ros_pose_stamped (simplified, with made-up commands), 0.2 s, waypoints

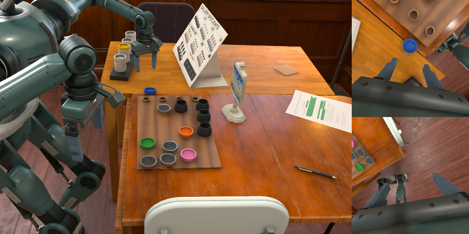R 400 -331 319, 1 0 -100, 0 -100 0, 110. L 328 418 116, 3 -2 -100, -74 -67 -1, 67. Base. Camera 693 -911 838, -13 80 -58, 98 20 5
right_pose: {position: {x: 0.3995, y: -0.3305, z: 0.3190}, orientation: {x: -1.000, y: 0.000, z: -0.005, w: 0.000}}
right_gripper: {position: 0.1100}
left_pose: {position: {x: 0.3280, y: 0.4177, z: 0.1158}, orientation: {x: 0.914, y: -0.405, z: 0.015, w: 0.002}}
left_gripper: {position: 0.0668}
base: {forward: 0.0000, left: 0.0000, turn_left: 0.000}

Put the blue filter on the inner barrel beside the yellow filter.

right_pose: {position: {x: 0.3995, y: -0.3305, z: 0.3191}, orientation: {x: -1.000, y: 0.000, z: -0.005, w: 0.000}}
left_pose: {position: {x: 0.3341, y: 0.4147, z: 0.0967}, orientation: {x: 0.883, y: -0.468, z: 0.035, w: 0.012}}
